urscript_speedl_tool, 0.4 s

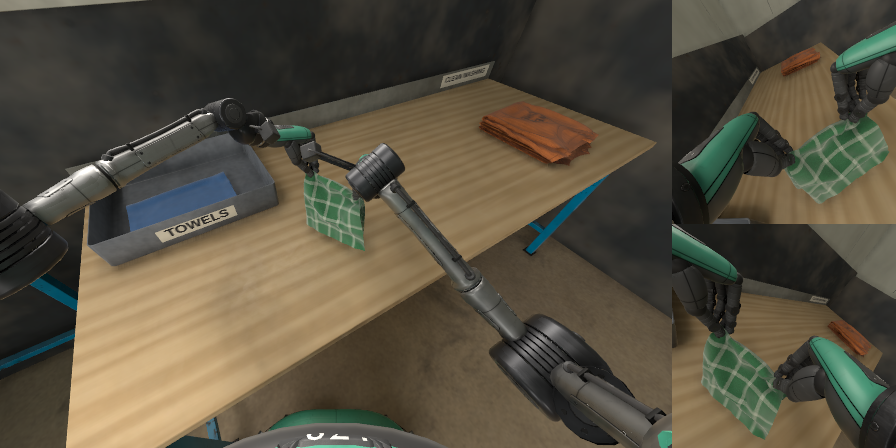R 50 383 437, -13 96 24, 34 -19 92, 0, tips 17 39 125, 21 52 126, 3 46 124, -13 47 121, -28 49 109. L -58 374 509, 29 96 1, -67 21 -71, 0, tips 17 -40 125, 20 -54 127, 4 -50 126, -13 -47 122, -27 -49 109. Base. Head 0 45. Camera 568, 0 74 67, 100 0 0

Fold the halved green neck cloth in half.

speedl(in_tool([0.012, 0.023, -0.072, -0.16, 0.03, -0.14]), a=5) # right
rq_move(255) # right
set_thumb([0.000, 0.000, 0.000]) # right
set_index([0.000, 0.000, 0.000]) # right
set_middle([0.000, -0.003, 0.000]) # right
set_ring([0.000, 0.000, 0.000]) # right
set_little([0.000, 0.000, 0.000]) # right
speedl(in_tool([0.017, -0.004, -0.075, 0.21, -0.03, -0.09]), a=5) # left
rq_move(255) # left
set_thumb([0.000, 0.000, 0.000]) # left
set_index([0.000, 0.000, 0.000]) # left
set_middle([0.000, 0.000, 0.000]) # left
set_ring([0.000, 0.000, 0.000]) # left
set_little([0.000, 0.000, 0.000]) # left
set_base([0.000, 0.000, 0.000])
set_head([0.00, 0.00])
